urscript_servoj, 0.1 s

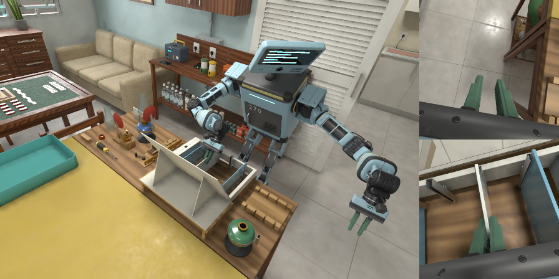R joints 89 21 -73 101 -146 90 70, 580 -59 91, 57 0 -82, 1 -100 0, 5. L joints 88 66 -37 58 -107 80 -16, 577 662 191, 46 1 -89, 0 -100 -1, 22. Torso joints 419. Base. Camera 1344 508 942, -65 -47 -59, -63 78 7
servoj([1.5566, 0.3693, -1.2802, 1.7630, -2.5517, 1.5622, 1.2281]) # right
rq_move(244) # right
servoj([1.5284, 1.1574, -0.6536, 1.0165, -1.8660, 1.3961, -0.2792]) # left
rq_move(204) # left
set_torso([0.419])
set_base([0.000, 0.000, 0.0000])

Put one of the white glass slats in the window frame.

servoj([1.5509, 0.3679, -1.2860, 1.7603, -2.5595, 1.5559, 1.2321]) # right
rq_move(204) # right
servoj([1.5304, 1.1570, -0.6533, 1.0159, -1.8666, 1.3973, -0.2796]) # left
set_base([0.000, 0.000, -0.0001])
